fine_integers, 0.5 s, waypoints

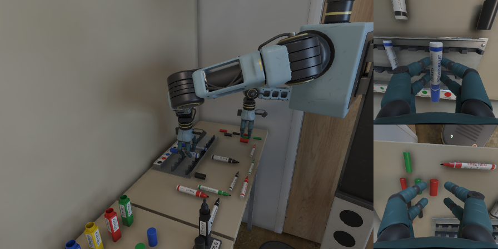R 393 -190 61, 1 1 -100, -35 94 1, 32, tips 19 -24 131, 19 24 131, -19 24 131, -19 -24 131. L 505 144 56, 3 -9 -100, -30 95 -9, 13, tips 18 15 129, 19 -15 131, -19 -15 130, -19 14 130. Base. Camera -95 787 576, 63 -67 -40, -74 -67 -4
39260,-19004,6143,-5529,30755,186,3166,1892,-2417,13064,1857,2368,13071,-1857,2409,13075,-1857,-2412,13078,50479,14385,5570,-4696,30836,-1427,1343,1814,1464,12903,1857,-1500,13058,-1857,-1534,13030,-1857,1440,12990,0,0,0

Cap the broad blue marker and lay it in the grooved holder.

38929,-19312,5827,-4278,31133,-27,3190,1896,-2423,13061,1857,2378,13066,-1857,2425,13071,-1857,-2454,13075,50879,14519,2861,-4784,30765,-1423,2045,1812,1915,12921,1857,-1931,13089,-1857,-1969,13052,-1857,1886,13015,-1,-1,-1
